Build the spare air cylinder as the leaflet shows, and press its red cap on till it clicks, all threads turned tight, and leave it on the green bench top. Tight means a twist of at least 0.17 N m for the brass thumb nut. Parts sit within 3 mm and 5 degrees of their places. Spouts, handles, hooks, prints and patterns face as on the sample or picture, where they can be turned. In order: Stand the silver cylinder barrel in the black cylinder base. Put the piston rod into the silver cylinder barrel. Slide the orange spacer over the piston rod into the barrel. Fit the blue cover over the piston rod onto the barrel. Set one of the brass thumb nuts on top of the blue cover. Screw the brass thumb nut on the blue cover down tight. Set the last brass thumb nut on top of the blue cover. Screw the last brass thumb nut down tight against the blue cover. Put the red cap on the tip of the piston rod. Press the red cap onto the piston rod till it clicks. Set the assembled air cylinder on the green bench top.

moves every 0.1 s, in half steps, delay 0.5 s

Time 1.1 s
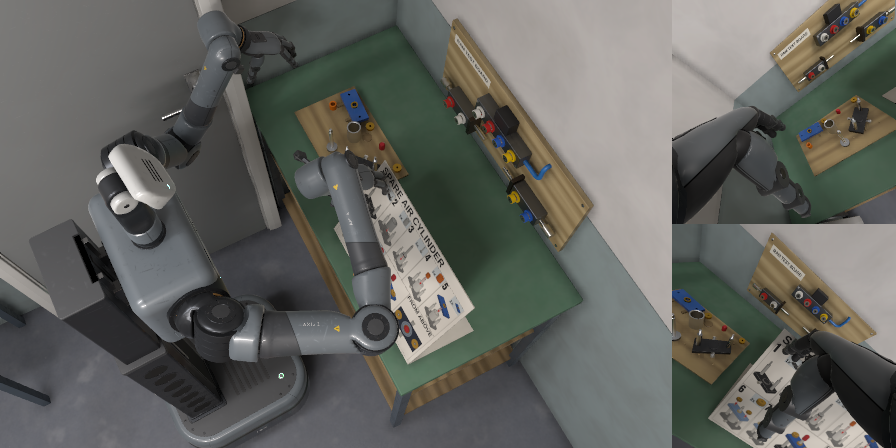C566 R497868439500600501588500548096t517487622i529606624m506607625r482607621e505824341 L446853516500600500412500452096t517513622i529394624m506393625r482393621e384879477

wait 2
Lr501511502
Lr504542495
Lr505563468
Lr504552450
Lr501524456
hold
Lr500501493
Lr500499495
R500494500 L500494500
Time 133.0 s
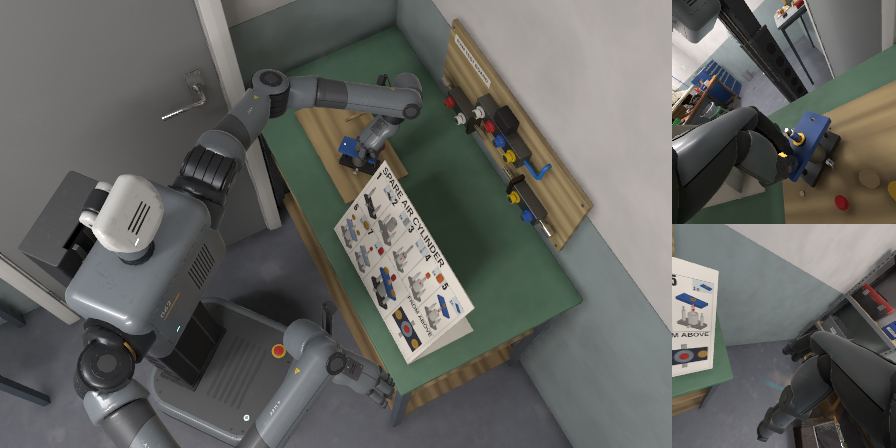C566 R500860327501600500591500459096t517487622i529606624m506607625r482607621e427816261 L508909489500600500577500564005t523464621i524447622m506438623r486457556e448834485

L498502501t502481490i499516494m500505498
Lt498507504i500501501m500492505r500503511
Lt498506504i500503501
Lt498504503i500504500
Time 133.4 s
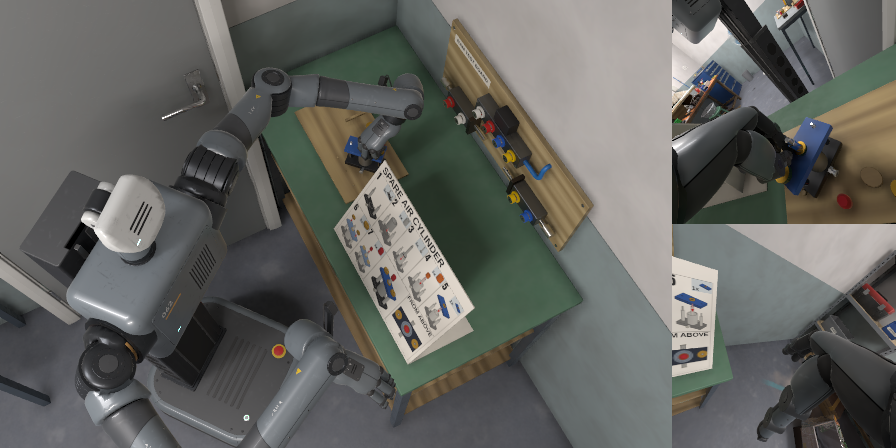C566 R500860326500600501591500459096t517487622i529606624m506607625r482607621e427816261 L508908488500600500577500564000t520453619i524444623m506451619r486457556e449833486

Lt499500500m500501500r500500502
L501502502t501485494i499511496m500510496r500499498
Lt503473486i499517492m500516492r500500497
Lt504469482i498519490m500515491r500500497
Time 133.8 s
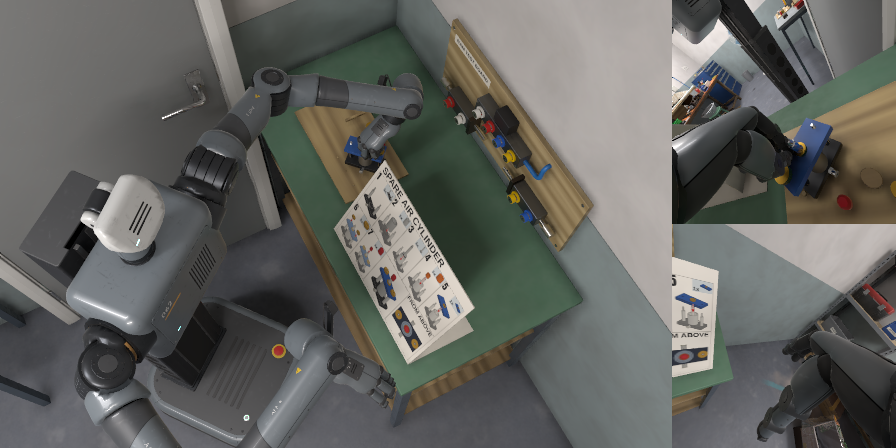C566 R500860327500600501591500459096t517487622i529606624m506607625r482607621e427816261 L508908488500600500577500564000t519455620i524445624m506451621r487458558e448833486

Lt504471483i498520490r500500497
Lm500511493r500500497
Lt504474485i498520491r500500497
L502488499t503481490i499515494m500507497r500500497
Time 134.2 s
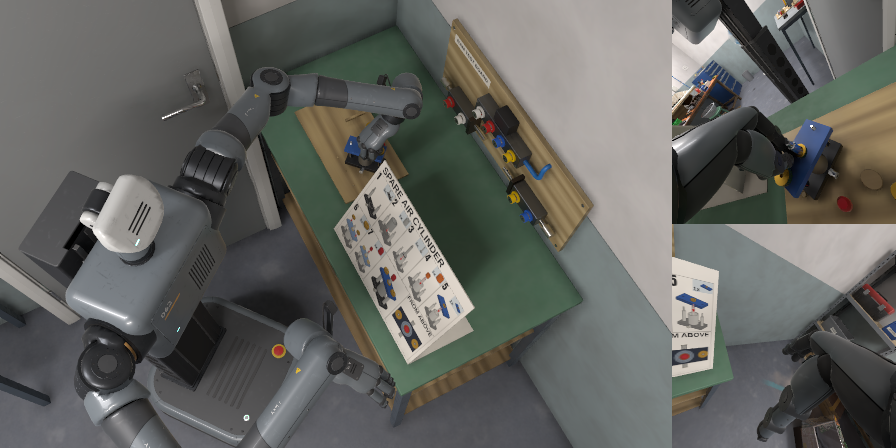C566 R500860327500600501591500459096t517487622i529606624m506607625r482607621e428816261 L508908488499600500577500564000t518457622i524446625m506448623r487460566e448833486

L503470498500496500500t502488494i499511496m500503499e500464510
L506468498500484500500t501493495i499508496m500500499e500464510
L504482499500466500500t499507499i501494500m500490501r500500503e493482507
L507494500499454498500t498522502i501484501m500485502r500501506
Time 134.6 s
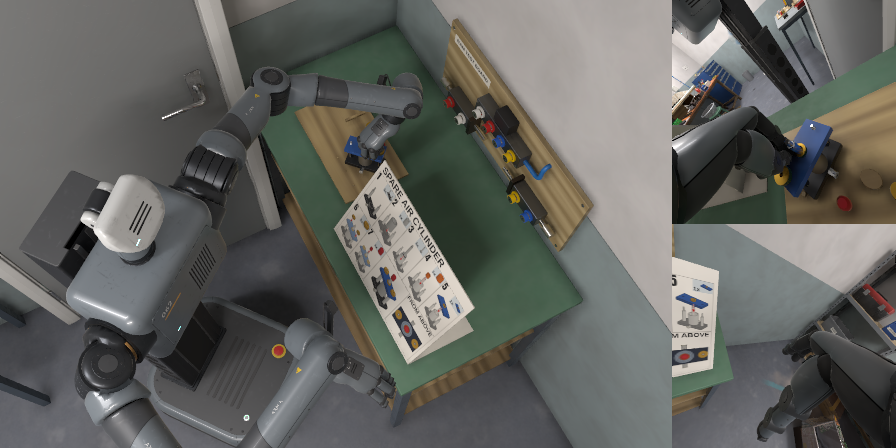C566 R500860327500600501591500459096t517487622i529606624m506607625r482607621e428816261 L508908488499600500577500564000t517453621i524446625m506452621r487460562e448833486

L508496501499448498500t498526502i502481501m500480503
L508496501500446500500t499520502i501487500m500484502r500500505
L508498501500448500500t500509501
L508498501499448498500
